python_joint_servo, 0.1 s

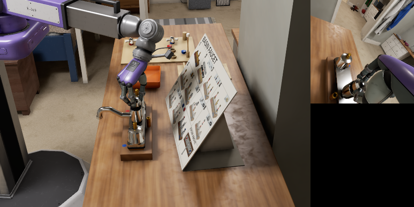R joints 24 87 194 -36 -94 102, 618 -370 134, 2 -1 -100, -59 -81 -1, 25, tips 15 25 122, 23 65 123, 6 66 122, -8 28 64, -17 31 56. Torso joints 708. Camera 832 -1480 824, -11 84 -53, 99 11 -4
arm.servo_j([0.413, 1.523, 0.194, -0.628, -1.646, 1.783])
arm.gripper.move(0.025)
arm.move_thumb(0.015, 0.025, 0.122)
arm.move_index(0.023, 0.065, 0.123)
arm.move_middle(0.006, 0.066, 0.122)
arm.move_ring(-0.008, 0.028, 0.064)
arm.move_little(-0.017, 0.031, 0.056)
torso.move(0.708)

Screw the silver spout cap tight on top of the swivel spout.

arm.servo_j([0.430, 1.525, 0.241, -0.544, -1.885, 2.126])
arm.gripper.move(0.010)
arm.move_thumb(0.018, 0.044, 0.116)
arm.move_index(0.022, 0.054, 0.120)
arm.move_middle(0.007, 0.058, 0.120)
arm.move_ring(-0.008, 0.028, 0.063)
arm.move_little(-0.017, 0.031, 0.057)
